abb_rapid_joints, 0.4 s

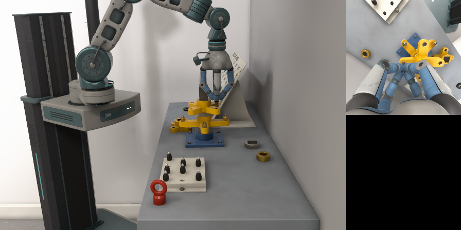R joints 28 -70 24 95 -2 62 -79, 500 201 185, -2 1 -100, -55 83 2, 7, tips 0 -12 156, 12 0 156, 0 14 156, -14 0 157. Torso joints 574. Base. Camera 1111 -841 482, -59 76 -29, 80 60 -4
MoveAbsJ [27.7,-70.0,23.7,94.8,-2.4,62.2,-79.0], vmax, fine, tool0;
g_MoveTo 6.9;
Set_thumb [0.0,-12.0,156.0];
Set_index [12.2,0.0,156.4];
Set_middle [0.0,13.8,156.5];
Set_ring [-13.8,0.0,156.5];
Set_torso [574.3];
Set_base [0.0,0.0,0.0];

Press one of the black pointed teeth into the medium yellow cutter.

MoveAbsJ [28.0,-70.4,24.9,96.0,-2.3,59.9,-79.1], vmax, fine, tool0;
g_MoveTo 0.0;
Set_thumb [0.0,6.6,144.9];
Set_index [-16.6,0.0,136.1];
Set_middle [0.0,-15.2,136.3];
Set_ring [15.2,0.0,136.4];
